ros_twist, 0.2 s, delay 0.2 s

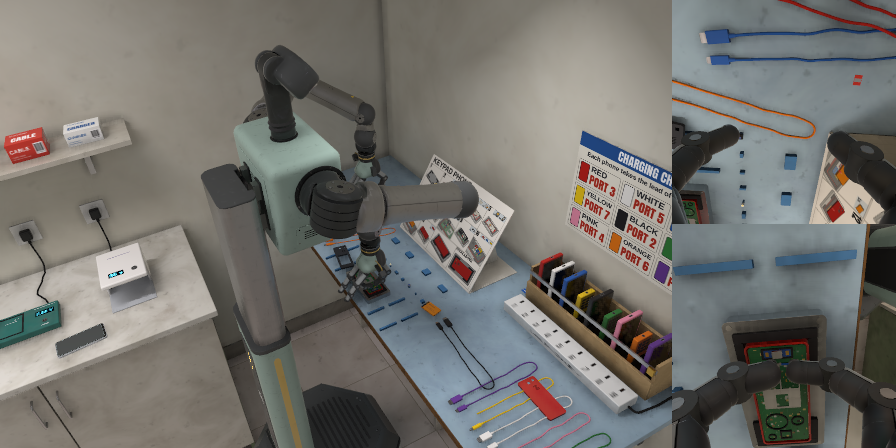R 258 -2 892, -1 0 -100, -100 1 1, 3, tips 0 -11 129, 23 103 129, 0 9 131, -23 103 129. L 438 339 992, 0 1 -100, 100 -1 0, 64, tips 0 41 140, 23 -101 130, 0 -40 141, -23 -103 129. Base. Camera -286 -1141 2066, 29 75 -59, 90 -43 -10

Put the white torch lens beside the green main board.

right_twist: {linear: {x: 0.092, y: 0.076, z: 0.005}, angular: {x: 0.00, y: 0.00, z: 1.18}}
right_gripper: {position: 0.008}
right_thumb: {thumb_x: 0.000, thumb_y: 0.000, thumb_z: 0.000}
right_index: {index_x: 0.000, index_y: 0.000, index_z: 0.000}
right_middle: {middle_x: 0.000, middle_y: 0.000, middle_z: 0.000}
right_ring: {ring_x: 0.000, ring_y: 0.000, ring_z: 0.000}
left_twist: {linear: {x: 0.000, y: 0.000, z: 0.000}, angular: {x: 0.00, y: 0.00, z: 0.00}}
left_gripper: {position: 0.063}
left_thumb: {thumb_x: 0.000, thumb_y: 0.000, thumb_z: 0.000}
left_index: {index_x: 0.000, index_y: 0.000, index_z: 0.000}
left_middle: {middle_x: 0.000, middle_y: 0.000, middle_z: 0.000}
left_ring: {ring_x: 0.000, ring_y: 0.000, ring_z: 0.000}
cmd_vel: {linear: {x: 0.000, y: 0.000}, angular: {z: 0.00}}
